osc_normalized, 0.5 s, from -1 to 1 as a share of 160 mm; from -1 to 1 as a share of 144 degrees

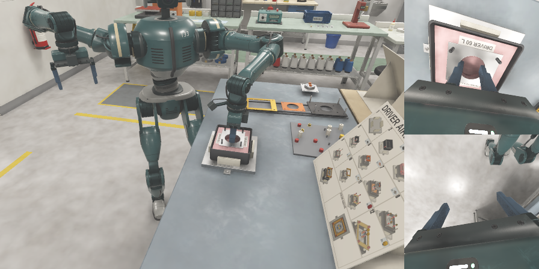R 250 -379 235, 0 0 -100, -18 98 0, 110. L 520 136 68, -2 -2 -100, -88 48 1, 36. Base. Camera 1232 -205 604, -79 25 -56, 29 96 1

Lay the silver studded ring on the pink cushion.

[0.000, 0.000, 0.000, 0.000, 0.000, 0.000, -1.00, -0.005, 0.003, -0.022, 0.001, -0.001, 0.000, 0.27, 0.000, 0.000, 0.000]
